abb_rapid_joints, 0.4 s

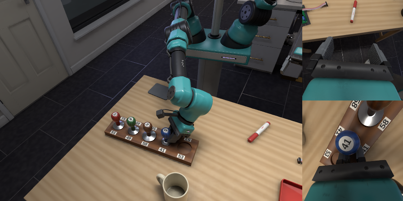R joints -15 83 24 127 -70 79, 866 -13 46, 35 -42 -84, -77 -64 0, 17. L joints 33 15 123 89 28 32, 480 403 157, 74 -30 -60, -43 -90 -8, 94. Camera 1308 152 716, -64 -33 -70, -38 92 -9
T_ROB_R: MoveAbsJ [-15.3,82.6,23.9,127.2,-70.4,78.8], vmax, fine, tool0;
T_ROB_R: g_MoveTo 17.4;
T_ROB_L: MoveAbsJ [33.4,15.3,123.3,88.7,28.0,31.8], vmax, fine, tool0;
T_ROB_L: g_MoveTo 94.0;

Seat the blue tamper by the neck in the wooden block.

T_ROB_R: MoveAbsJ [-15.2,82.9,23.1,127.6,-70.9,78.2], vmax, fine, tool0;
T_ROB_R: g_MoveTo 32.4;
